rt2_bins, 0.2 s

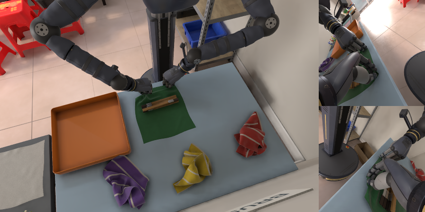R 312 -221 16, 0 2 -100, -25 97 2, 3, tips 15 37 125, 24 55 126, 6 53 125, -10 41 66, -21 39 59. L 304 -78 15, 0 -2 -100, 0 100 -2, 2, tips 15 -36 124, 24 -53 126, 6 -53 126, -10 -40 66, -22 -39 59. Base. Camera 829 -262 847, -44 10 -89, 28 96 -3

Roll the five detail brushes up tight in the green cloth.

0 128 128 127 128 128 128 255 128 130 128 128 125 128 128 126 128 128 128 128 128 128 128 128 128 128 128 128 128 255 128 126 128 128 131 127 128 131 128 128 128 128 128 128 128 128 128 128
